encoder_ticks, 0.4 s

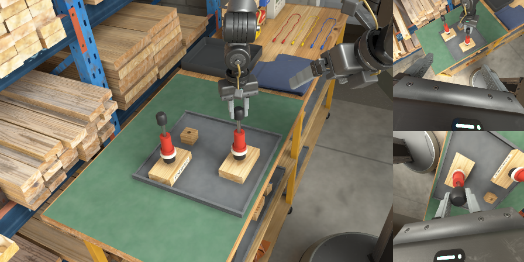R joints 105 27 -120 111 -64 5 -103, 488 -211 249, 0 0 -100, 100 6 0, 33. L joints 135 45 -88 144 -53 11 -51, 382 104 561, 36 -58 -73, -93 -28 -24, 110. Torso joints 890. Camera 648 690 982, -2 -75 -66, -99 10 -9
3246,2359,685,3306,1318,2107,877,33,3579,2562,1044,3681,1449,2172,1463,110,890

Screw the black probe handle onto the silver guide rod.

3244,2364,681,3308,1321,2103,854,19,3578,2560,1044,3679,1449,2172,1463,110,890
